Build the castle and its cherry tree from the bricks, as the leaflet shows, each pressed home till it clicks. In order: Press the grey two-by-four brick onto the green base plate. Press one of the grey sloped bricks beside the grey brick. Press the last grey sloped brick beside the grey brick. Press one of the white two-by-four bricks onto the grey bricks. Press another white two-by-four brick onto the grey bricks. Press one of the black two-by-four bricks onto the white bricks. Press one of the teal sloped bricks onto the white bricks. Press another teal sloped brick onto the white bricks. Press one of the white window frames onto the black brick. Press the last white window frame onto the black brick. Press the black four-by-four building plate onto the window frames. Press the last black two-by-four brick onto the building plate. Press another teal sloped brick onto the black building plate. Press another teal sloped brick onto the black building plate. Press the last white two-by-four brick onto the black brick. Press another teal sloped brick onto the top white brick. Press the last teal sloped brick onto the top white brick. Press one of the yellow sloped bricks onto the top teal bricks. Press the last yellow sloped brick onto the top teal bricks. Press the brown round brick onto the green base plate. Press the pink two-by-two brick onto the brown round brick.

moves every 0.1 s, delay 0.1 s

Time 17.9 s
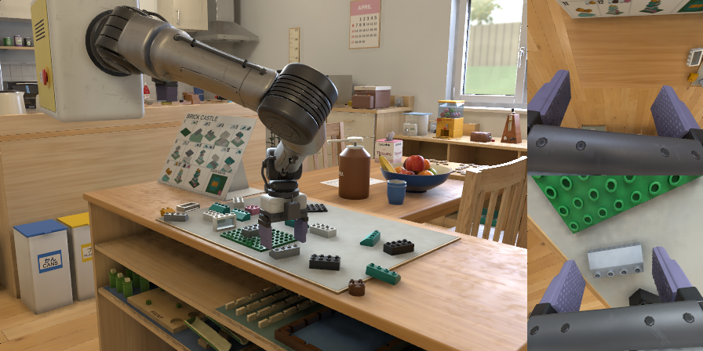C512 R512596521500600500588500547078e515512448 L414523701500600500551500414094e336488679

R500512500
R500509501
hold
hold
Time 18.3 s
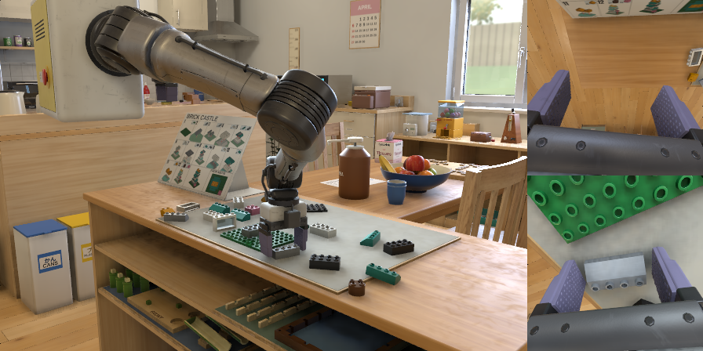C512 R512600522500600500588500547073e515514450 L414523701500600500551500414094e336488679

hold
hold
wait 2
R500494500
R499487501
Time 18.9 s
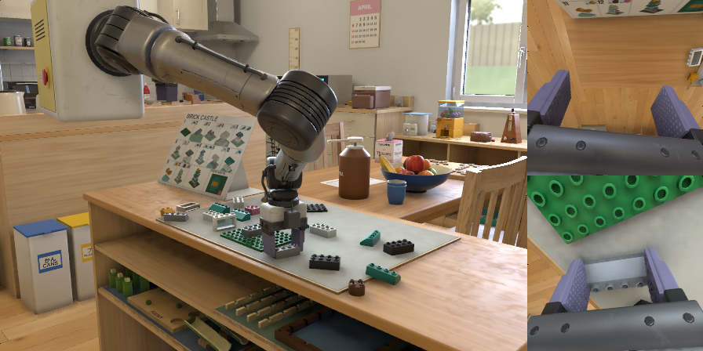C512 R512600522500600500588500547062e515515450 L414523701500600500551500414094e336488679

R495478509500498500500
R489473519500495500500e509493512
R482476531500493500500
R478482539500493500500
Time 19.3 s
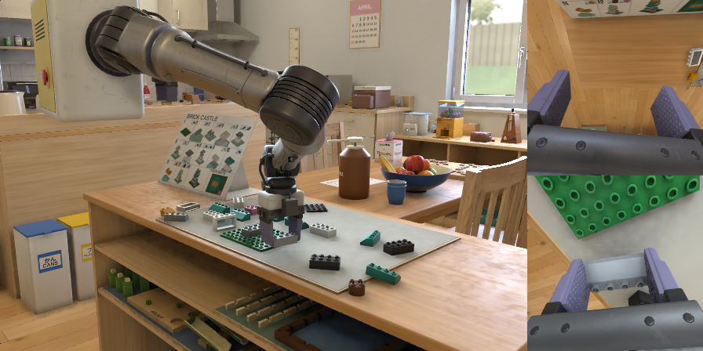C512 R509592525500600500587500550062e516512451 L414523700500600500551500414094e336488679

R475489544500494500500
R474494545500494500500
R474498544500493500500
R475501543500493500500e507515550
